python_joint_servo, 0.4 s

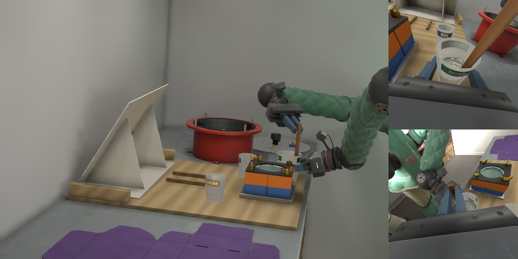R joints 70 89 -60 107 -21 86 -79, 568 -476 171, -17 91 -37, 98 19 2, 11. L joints 117 -15 -112 106 31 -72 -60, 598 -449 52, 82 -47 -32, -50 -86 -1, 67. Torso joints 459. Base. Camera 1302 1445 576, -20 -96 -21, -98 19 7
right.servo_j([1.224, 1.546, -1.049, 1.873, -0.360, 1.498, -1.380])
right.gripper.move(0.011)
left.servo_j([2.034, -0.263, -1.954, 1.853, 0.538, -1.256, -1.054])
left.gripper.move(0.067)
torso.move(0.459)
base.move(0.000, 0.000, 0.000)

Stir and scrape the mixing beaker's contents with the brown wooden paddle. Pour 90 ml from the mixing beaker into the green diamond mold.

right.servo_j([1.225, 1.439, -1.030, 1.836, -0.406, 1.469, -1.323])
right.gripper.move(0.000)
left.servo_j([2.033, -0.264, -1.954, 1.850, 0.538, -1.256, -1.055])
left.gripper.move(0.064)
base.move(0.000, 0.000, -0.001)
